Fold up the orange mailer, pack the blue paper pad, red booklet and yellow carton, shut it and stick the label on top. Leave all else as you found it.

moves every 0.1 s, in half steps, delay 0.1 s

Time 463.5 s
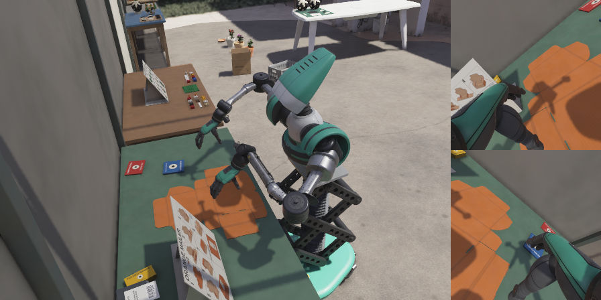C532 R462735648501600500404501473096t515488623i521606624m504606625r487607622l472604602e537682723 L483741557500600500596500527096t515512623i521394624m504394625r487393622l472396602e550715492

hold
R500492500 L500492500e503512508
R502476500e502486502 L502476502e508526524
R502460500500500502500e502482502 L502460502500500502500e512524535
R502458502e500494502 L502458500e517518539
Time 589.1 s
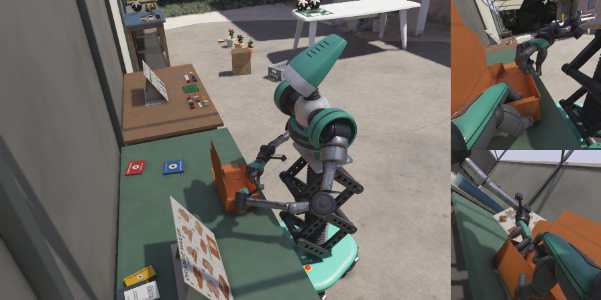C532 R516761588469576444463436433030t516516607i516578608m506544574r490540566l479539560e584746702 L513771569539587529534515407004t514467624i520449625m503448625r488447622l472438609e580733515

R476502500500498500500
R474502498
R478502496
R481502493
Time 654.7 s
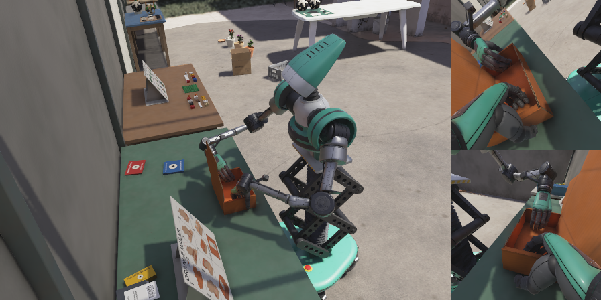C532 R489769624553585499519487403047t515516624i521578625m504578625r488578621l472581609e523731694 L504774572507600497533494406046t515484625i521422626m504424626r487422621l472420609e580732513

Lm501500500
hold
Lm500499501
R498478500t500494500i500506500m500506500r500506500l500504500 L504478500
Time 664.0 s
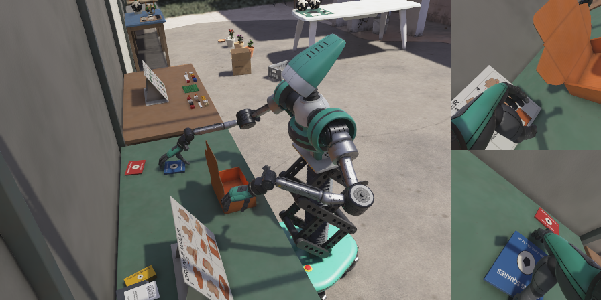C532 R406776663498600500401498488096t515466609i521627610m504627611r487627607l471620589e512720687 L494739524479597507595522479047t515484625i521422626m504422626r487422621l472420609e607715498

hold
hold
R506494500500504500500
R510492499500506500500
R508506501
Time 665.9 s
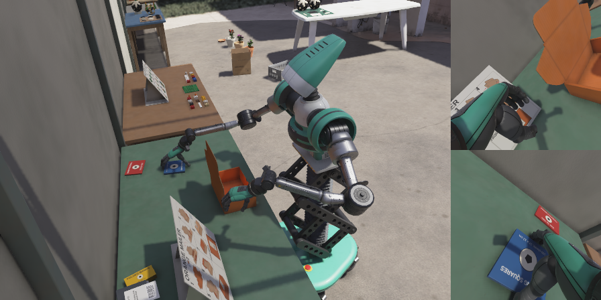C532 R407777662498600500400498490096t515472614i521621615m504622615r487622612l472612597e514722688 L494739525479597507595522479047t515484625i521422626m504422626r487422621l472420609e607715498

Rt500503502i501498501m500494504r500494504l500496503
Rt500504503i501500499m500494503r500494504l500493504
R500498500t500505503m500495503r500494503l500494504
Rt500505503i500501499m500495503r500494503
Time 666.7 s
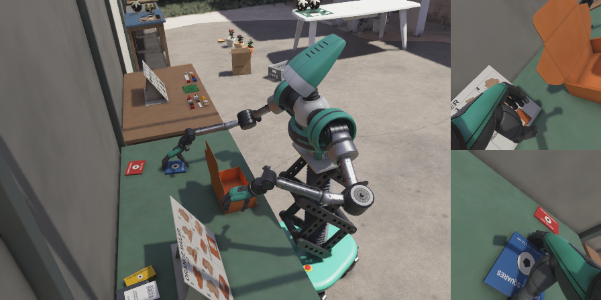C532 R407776662498600500400498490096t515479619i521619616m504612623r487611620l472602604e514722688 L494739524479597507595522479047t515484625i521422626m504422626r487422621l472420609e607715498

Rt500508502i500497501m500497500r500498501l500506496
Rt500514504i500495502m500495500r500499500
Rt500517505i499493503m500494501r500498501
R500494502t499513504m501492502r501496501
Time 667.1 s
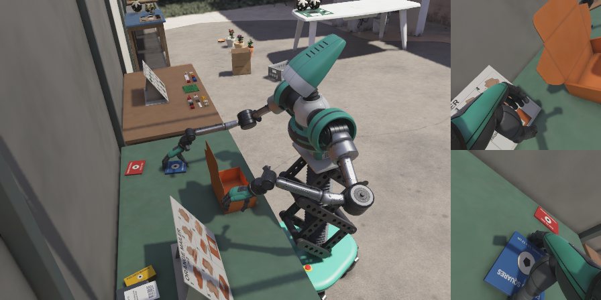C532 R407777662498600500400498490096t516482619i521617617m504613622r487613619l473603603e514722688 L494739524479597507595522479047t515484625i521422626m504422626r487422621l472420609e607715498

R498486500t499511503m501490502l499503498
R498474500t498511503i500497501
R500464500
R500448500e495484516
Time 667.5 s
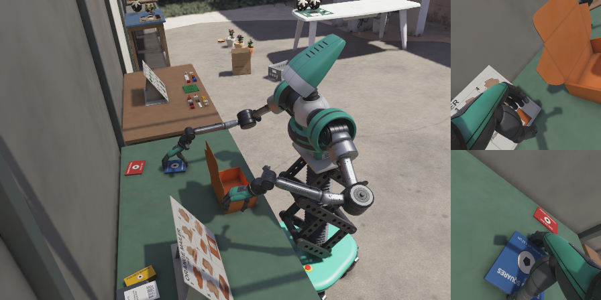C532 R407774662498600500400498490096t516483620i521615618m504613623r487613618l473604602e514722689 L493739525479597507595522479047t515484625i521422626m504422626r487422621l472420609e607716498

R504434500500498500500
R531424508500484498500
R563426514500468496500
R589434518500456496500t497510503i500498501
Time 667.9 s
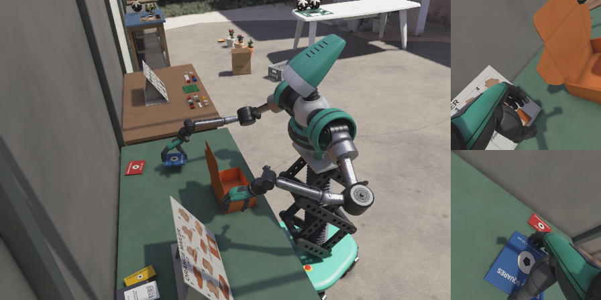C532 R410761663498600500401498486096t516483620i521614618m504613622r487613618l473604602e514719695 L493739524479597507595522479047t515484625i521422626m504422626r487422621l472420609e607715498

R606442519500446496500
R611450514502442496500
R611454508502442494500
R610458500500442494500
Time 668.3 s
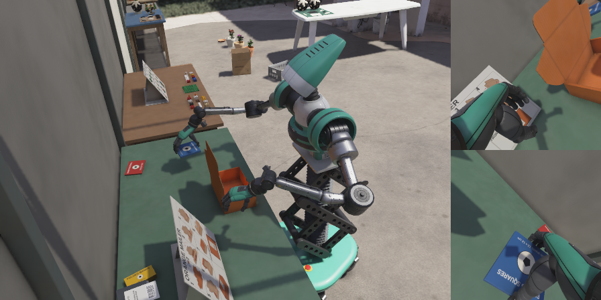C532 R431749666500600501413501451096t515482620i521614618m504613623r488612618l473604602e526718714 L494739525479597507595522479047t515484625i521422626m504422626r487422621l472420609e607715498

R610460492500442494500
R607464480500442496500
R604470469500442496500
R601478453500440496500
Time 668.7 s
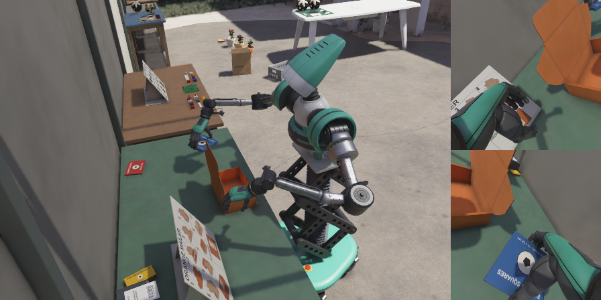C532 R455741664502600502441503419096t515482620i521614618m504612623r488612619l473604602e535712725 L494739525479597507595522479047t515484625i521422626m504422626r487422621l472420609e607715498

R596484437500442496500
R586494418498444496500
R577502404496448496500
R563512393496454498500t499510502i500499500m500490502r500495502
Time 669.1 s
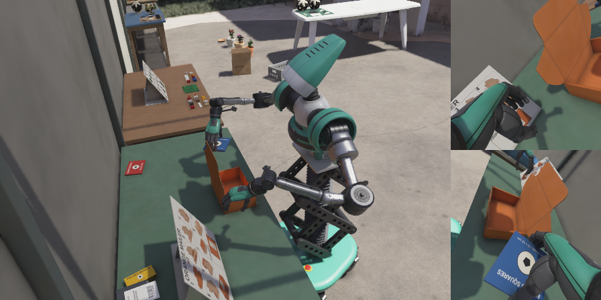C532 R475737651503600504480504402096t515482620i521614618m504612623r488612619l473605602e536713726 L494739525479597507595522479047t515484625i521422626m504422626r487422621l472420609e607715498

R550520386496462500500
R538526381496468500500
R528530382496474500500
R518534382496478502500
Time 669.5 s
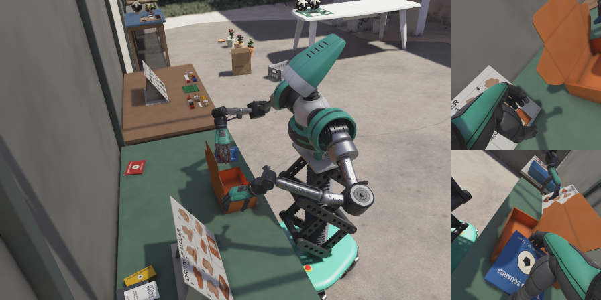C532 R486742627502600502510502401096t516483620i521615618m503613623r487613619l473605602e527722712 L494739525479597507595522479047t515484625i521422626m504422626r487422621l472420609e607715498

R512536383494480502500
R506538381494484502500t497508502m501488502r500494502
R504536389494486502500
R503522432
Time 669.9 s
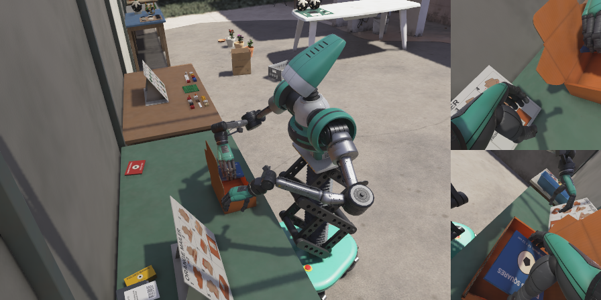C532 R489749602501600500525500403096t516483620i521615618m503613623r487612619l472605602e520728692 L494739525479597507595522479047t515484625i521422626m504422626r487422621l472420609e607715498

R500508476
R498500500
hold
hold
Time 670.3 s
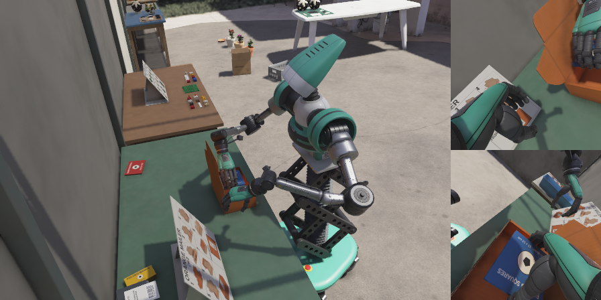C532 R489753593500600498529498404096t516483620i521614618m504612623r487612619l472605602e518729684 L494739524479597507595522479047t515484625i521422626m504422626r487422621l472420609e607715498

hold
R502512504500498500500
R507524510
R507538510500498500500t496509502i501498501r501494502
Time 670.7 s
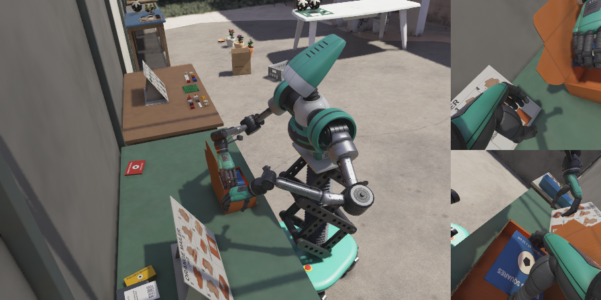C532 R489754593500600498529498404096t516483620i521614618m504612623r487612619l472605602e519729685 L494739524479597507595522479047t515484625i521422626m504422626r487422621l472420609e607715498

R504548506500498500500
R502558504
R500562502
R500558500
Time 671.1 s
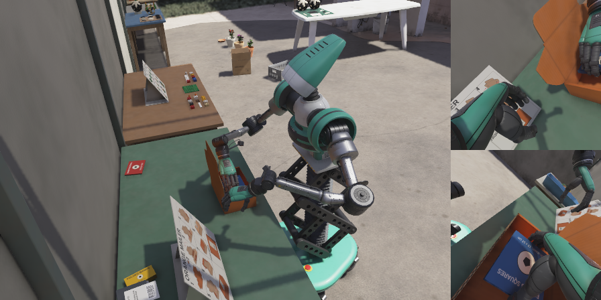C532 R490764594500600498530498405096t516483620i522614618m504612623r487612619l472606601e522732687 L494739524479597507595522479047t515484625i521422626m504422626r487422621l472420609e607715498

R502550500
R502538500
R500526500
R500512500
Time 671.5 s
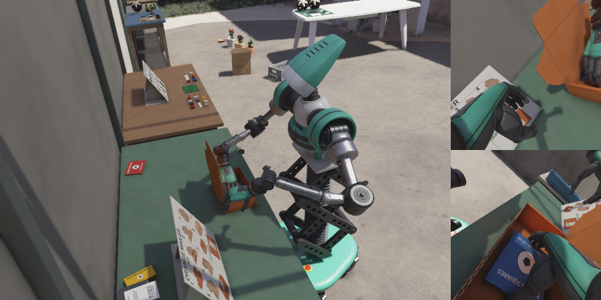C532 R490775594501600498530498405096t515483620i522614618m504612623r487612619l472606601e525735686 L494739524479597507595522479047t515484625i521422626m504422626r487422621l472420609e607715498

hold
hold
Rt498507502m500492502r500495502
R500500502t499502501i500499500m500497501r500498501l500501500
R500494502t500499500i500501500m500501500r500501500
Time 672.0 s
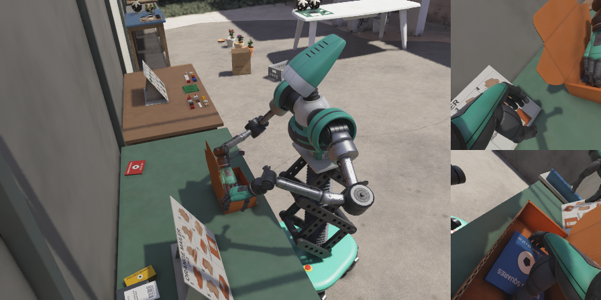C532 R490776594500600498530498405096t515482620i522614618m504613623r487612619l472606601e525735686 L494739525479597507595522479047t515484625i521422626m504422626r487422621l472420609e607715498

R500482500t500499499i500502499m500501499r500501499l500501499
R500450500t500499498i500503498m500502498r500502498l500502498
R500420502t499498498i500503497m500502497r500503498l500503498
R499400512500504498500t500493496i500509494m500509493r500508494l500510492
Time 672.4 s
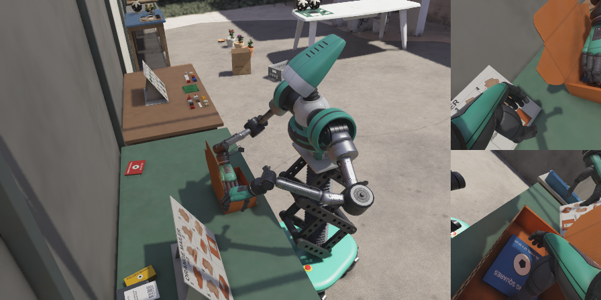C532 R490769594500600498530498405096t515481618i522616617m504614621r487614618l472607600e524734687 L493739524479597507595522479047t515484625i521422626m504422626r487422621l472420609e607715498

R496398528502510496500t499488493i499511492m500510492r500512490l498514488
R487430567504524494500t498490493i499510493m500511492r500510492l498512489
R481468602505536490500t500493494r500507494l498507492
R480490620505542488500i500501499
